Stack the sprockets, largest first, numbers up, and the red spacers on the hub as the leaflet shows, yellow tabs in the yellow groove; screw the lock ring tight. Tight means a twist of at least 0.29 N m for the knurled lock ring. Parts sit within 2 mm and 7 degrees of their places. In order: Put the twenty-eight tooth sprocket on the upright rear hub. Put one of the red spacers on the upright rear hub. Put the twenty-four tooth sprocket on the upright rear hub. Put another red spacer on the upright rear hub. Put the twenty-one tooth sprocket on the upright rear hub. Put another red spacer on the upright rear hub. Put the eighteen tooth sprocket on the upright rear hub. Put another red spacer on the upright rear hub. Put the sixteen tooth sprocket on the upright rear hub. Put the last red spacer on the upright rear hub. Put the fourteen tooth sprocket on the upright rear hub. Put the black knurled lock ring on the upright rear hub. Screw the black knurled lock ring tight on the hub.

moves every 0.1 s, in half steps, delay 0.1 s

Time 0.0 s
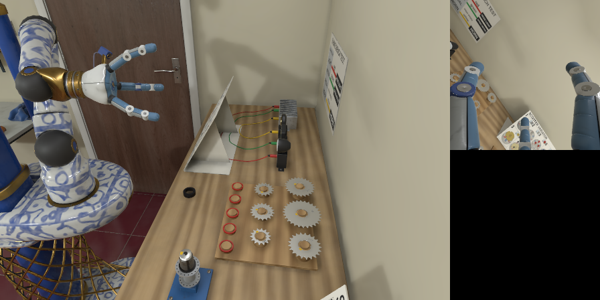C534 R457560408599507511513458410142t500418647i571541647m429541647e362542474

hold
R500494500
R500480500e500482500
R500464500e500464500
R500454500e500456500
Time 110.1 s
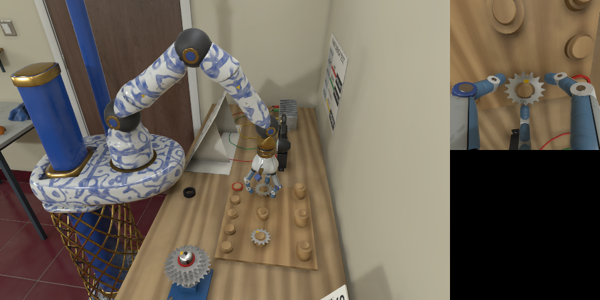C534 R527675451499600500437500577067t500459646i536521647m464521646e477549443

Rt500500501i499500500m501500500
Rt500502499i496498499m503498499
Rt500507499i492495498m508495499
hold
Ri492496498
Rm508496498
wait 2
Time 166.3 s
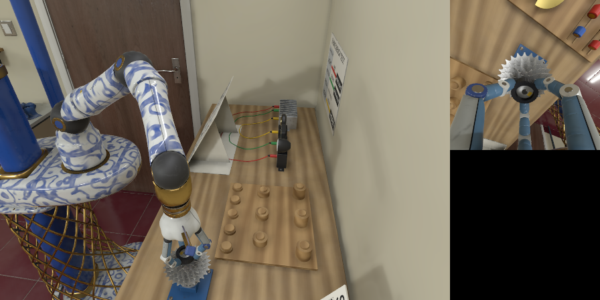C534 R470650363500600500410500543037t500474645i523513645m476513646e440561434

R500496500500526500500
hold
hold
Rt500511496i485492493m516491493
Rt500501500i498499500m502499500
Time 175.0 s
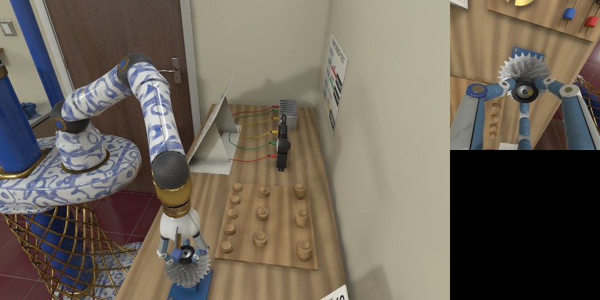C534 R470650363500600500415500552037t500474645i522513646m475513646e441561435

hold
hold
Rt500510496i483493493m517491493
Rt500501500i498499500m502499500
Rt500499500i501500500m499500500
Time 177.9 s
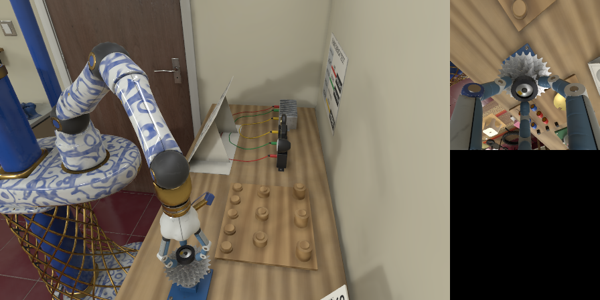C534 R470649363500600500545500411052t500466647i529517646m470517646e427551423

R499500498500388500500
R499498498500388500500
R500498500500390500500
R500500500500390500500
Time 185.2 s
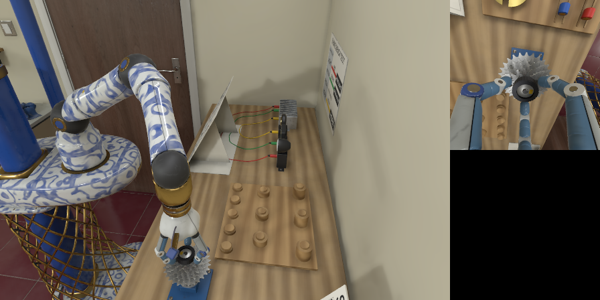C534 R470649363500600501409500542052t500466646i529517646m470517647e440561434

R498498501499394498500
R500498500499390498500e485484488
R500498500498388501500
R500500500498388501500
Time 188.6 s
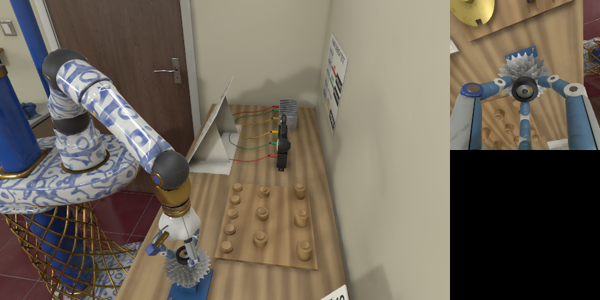C534 R470649363500600501447499585049t500467646i528516646m472516647e411550406

Rt500504500i496498500m504497500
Rt500504500i496498500m505498500
Rt500504500i496498500m500500499
Rt500504500i501500500m500500499
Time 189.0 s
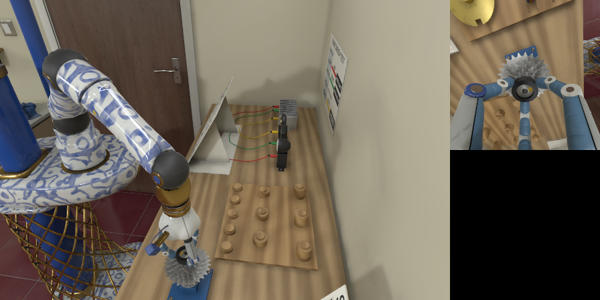C534 R470649363500600501447499585041t500472646i524514647m474515647e411550406

Rt500506498i491494496m512493496
Rt500515494i480488490m523487490
Rt500522489i471483482m531482482
Ri471484484m530483483
hold
R500498500500504500500
R500498500500538500500
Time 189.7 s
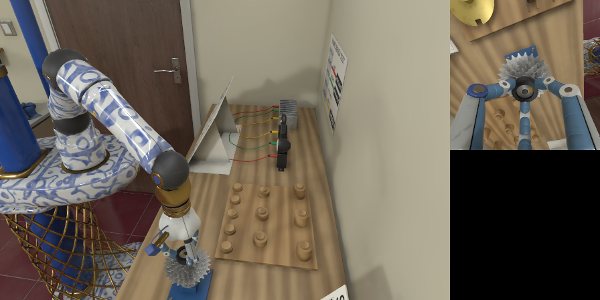C534 R470650363500600501451499587037t500474646i523513646m476514646e411550406

R500498500500578500500
R500498500500596500500
R500498500500600500500
R500498500500602500500
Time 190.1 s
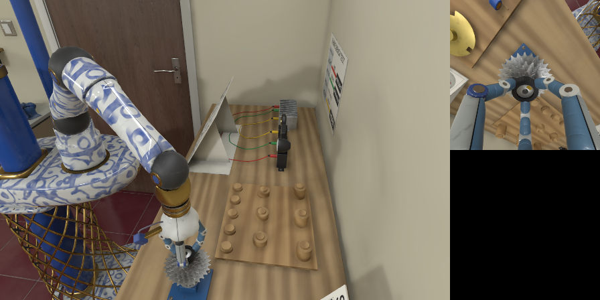C534 R470650364500600501510499600037t500474645i523513646m477514646e414549410

R500498500500602500500
R499498498501602502500i471486483m528482483
R499498498501600502500
R501498497500600500500
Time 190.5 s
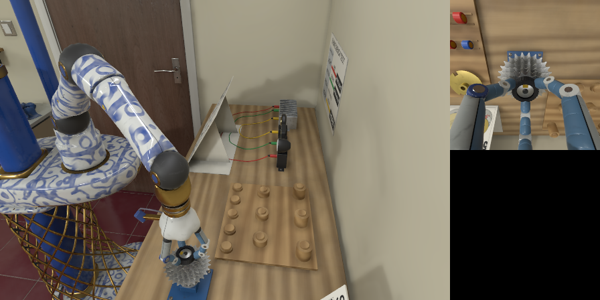C534 R470650364500600501581499558037t500474645i523513646m477514646e418549414

R501498497500602500500
R501498497500602500500
R501498497500598500500
R499498498500582500500
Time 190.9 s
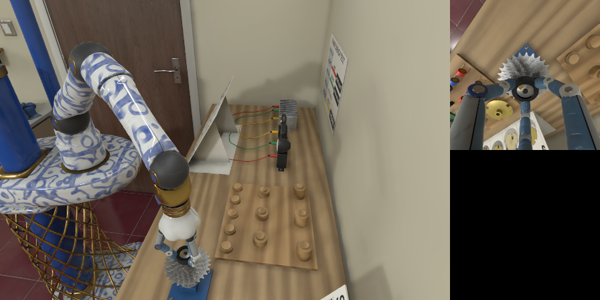C534 R470650364501600501600499496037t500474645i524512646m477514646e422549417

R499498498500562500500i469487483m527482484
R501498497500550500500
R501498497501548502500
R499498498501548502500e515506514
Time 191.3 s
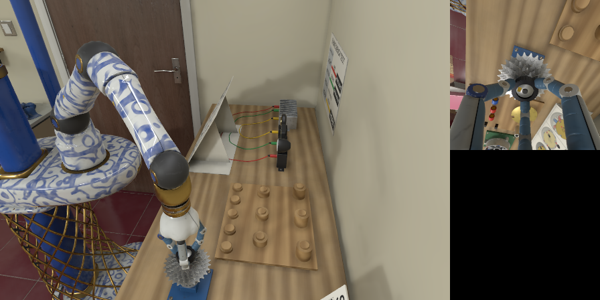C534 R470650364500600501590500455037t500473646i523512646m477514646e424550420

R499498498500548500500
R499498498500550500500
R499498498500550500500
R499498498500548500500
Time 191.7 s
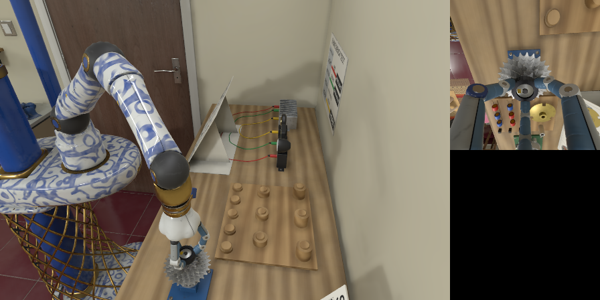C534 R470650364500600501567500426037t500473646i524512646m477514646e427551422

R499498498500548500500
R499498498500550500500i469489483
R499498498500550500500
R499498498500550500500m526481484
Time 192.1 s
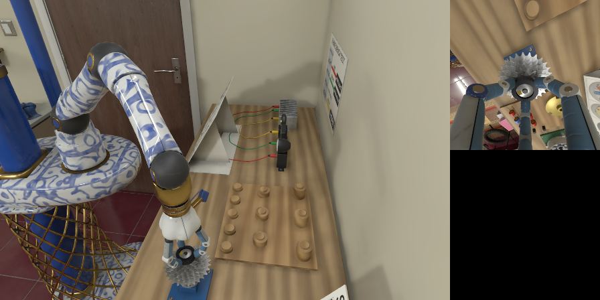C534 R470650364500600500537500407037t500473646i524512646m478514646e429551424

R499498498500548500500
R499498498500536500500i468490482m525481484
R499498498500524500500
R499498498500520500500
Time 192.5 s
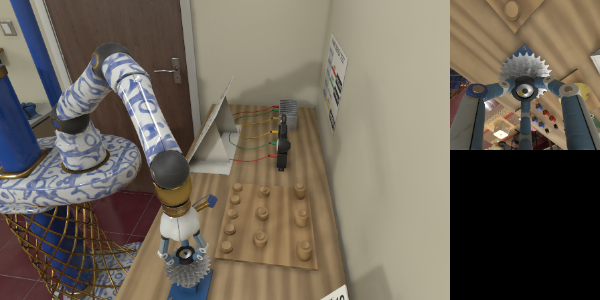C534 R470650364500600500509500400037t500473646i524512646m478514646e430552425

R499498498500518500500
R499498498500518500500i467491482m525480484
R499498498500518500500
R499498498500516500500
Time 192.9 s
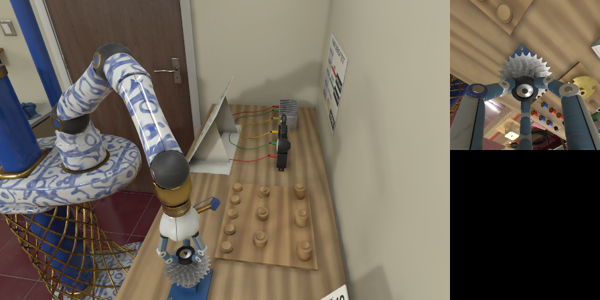C534 R470650364500600500498500400037t500473646i524512646m478514646e431552426

R499498498500516500500
R499498498500518500500
R499498498500518500500i467492482m524479484
R499498498500518500500
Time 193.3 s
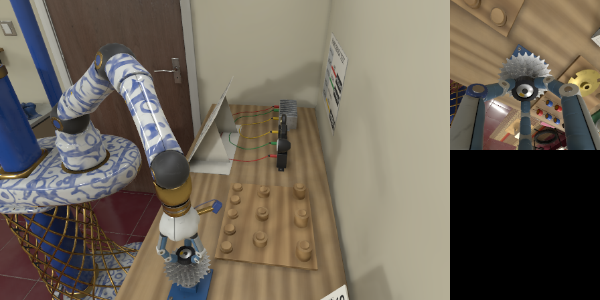C534 R470650364500600500485500401037t500473646i524512646m478514646e431553427

R499498498500518500500
R499498498500518500500
R499498498502518499500
R499498498502518499500
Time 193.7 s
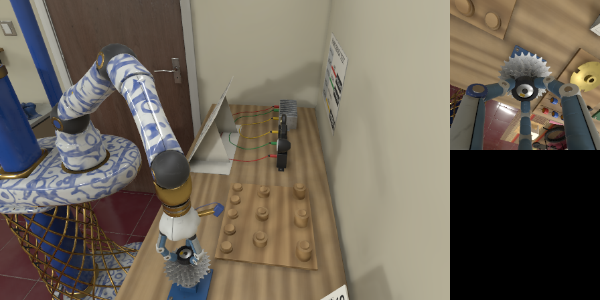C534 R470650364500600501473501404037t500473646i524512646m478514646e432553427

R499498498500518500500i466493482m524478484
R500500500500494500500
hold
hold
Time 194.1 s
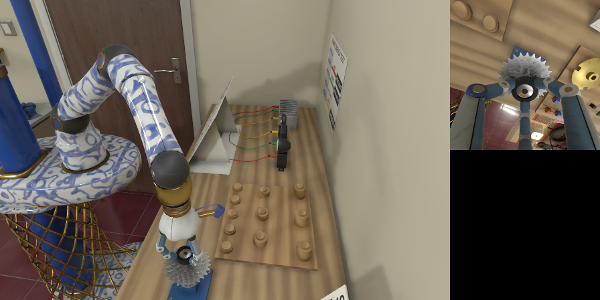C534 R470650364500600501475501403037t500473646i522514646m476513646e432553427

hold
hold
R498500501500522500500
R498500501500544500500
R500500500500552500500
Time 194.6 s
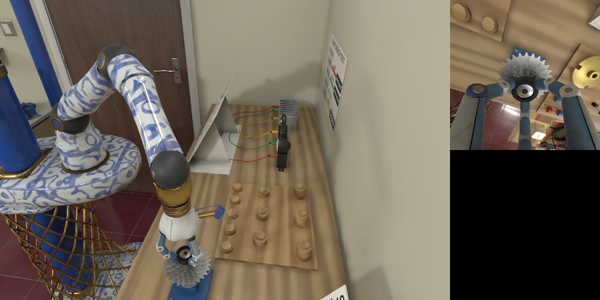C534 R470650364500600500457500410037t500473646i522514646m477514646e433554428

R500500500500550500500
R500500500500492500500
hold
Ri470489483
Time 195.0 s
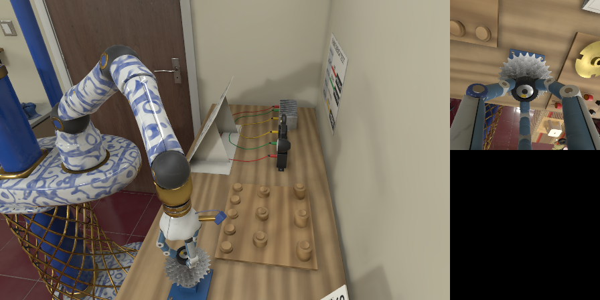C534 R470650363500600500457500410037t500473645i520516645m475512646e433554428

hold
Ri472486484m527482484
R498500501500504500500
R498500501500522500500
R498500501500540500500
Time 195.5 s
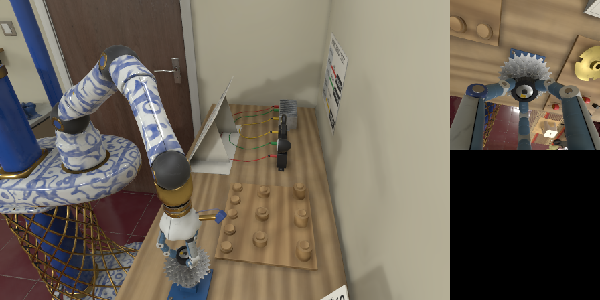C534 R470650363500600500451500413037t500473646i521515646m476513646e433554428

R498500501500548500500
R500500500500548500500
R500500500500490500500i468491483m523476485
Ri467493483m522473484
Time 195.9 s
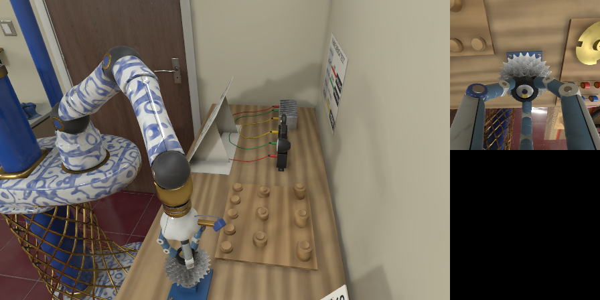C534 R470650363500600500437500423037t500474645i523511646m478517646e434555429

hold
hold
hold
R497500503500522500500
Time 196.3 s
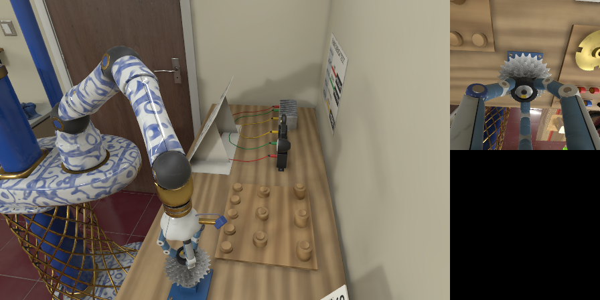C534 R470650363500600500440500420037t500473645i521512646m476515646e434555428

R497500503500542500500i470492484
R499500503500550500500
R499500503500548500500i468494483m522472483
R501500502500484500500m520469483
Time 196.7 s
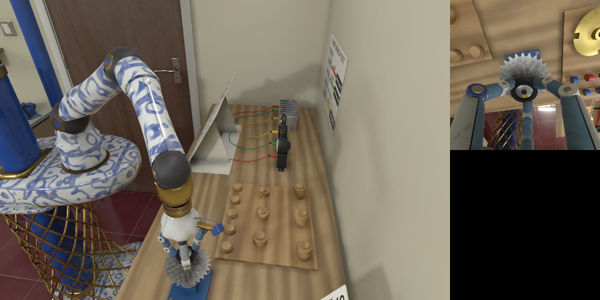C534 R470650363499600500419499441037t500473646i522510645m480519646e435556430

Rt500523490i469495484m519467483
hold
Ri474493486
hold
R498500505500510500500
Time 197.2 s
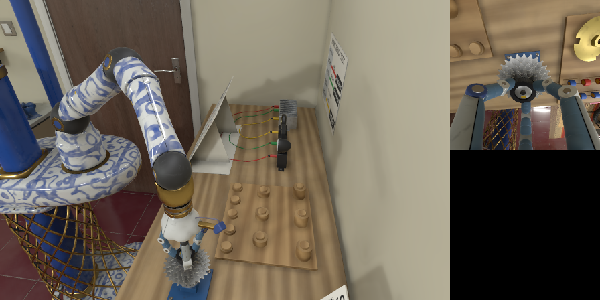C534 R471650363499600500429499429037t500473646i519513645m476516647e435556429

R498500505500530500500
R498500505500544500500
R498500505500550500500
R501500502500546500500t500523489i473490485m525475482
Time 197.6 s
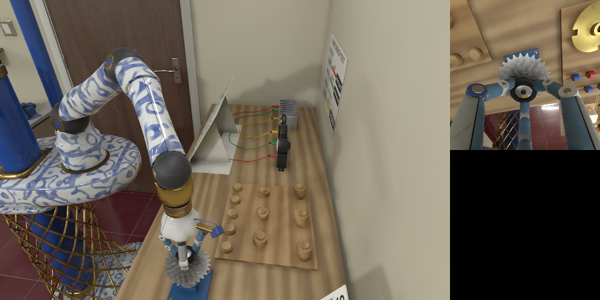C534 R470650363499600500413499450037t500474646i521515646m473505646e436556430

R500500500500496500500t500521490i470488484m528484485
Ri469487483m527500490
Ri471483483m526511494
Ri473480483m527514494
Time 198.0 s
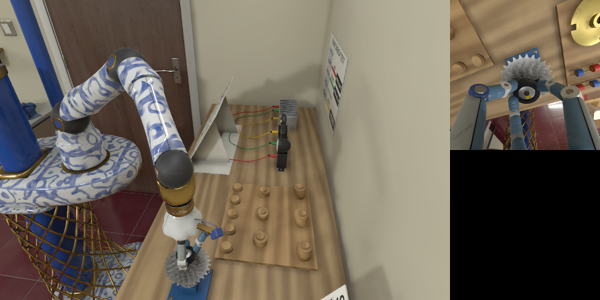C534 R471650364499600500415499448035t500478644i521519646m475491642e436556430

Ri474479483m528515493
Rt500516492i474477483m530516492
R492500494500516500500i474476483m531518492
R492500494500536500500i475475482m532520491
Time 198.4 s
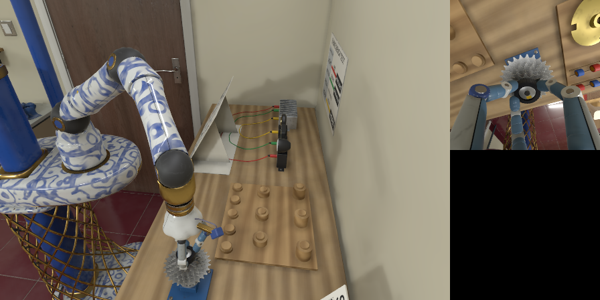C534 R471650364499600500413499450034t500478644i522518646m475493642e436556431

R492500496500546500500t500515492i474476482m533521491
R494500494500550500500
R494500494500550500500t500514493m533517489
R493500492500548500500
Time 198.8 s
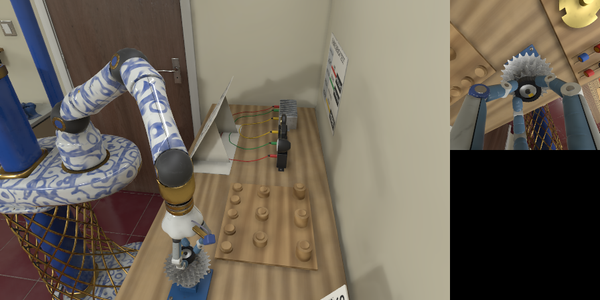C534 R471649364499600500402499482034t500478644i528510646m476500644e438558432

R493502492500548500500i466485482m533511488
R492502490500548500500t500513494i465489482
R490500491498550501500t500512494i462491481m532504486
R490500491498550501500i461495482m532500486
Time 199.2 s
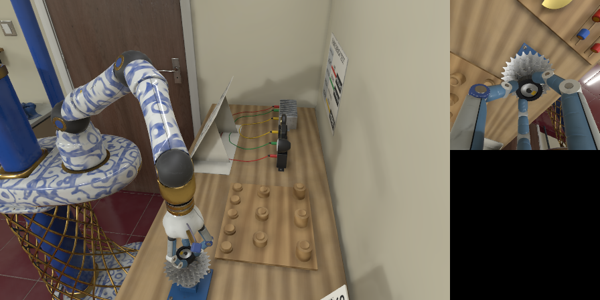C534 R472649364500600501403500523035t500479644i531501645m479512646e439560433

R489500493498548501500t500511495i461498483m530496486
R487500494498548501500i461502483m530492486
R488500496499534503500t500510496i461505483m529489486
Ri461508482m527485485
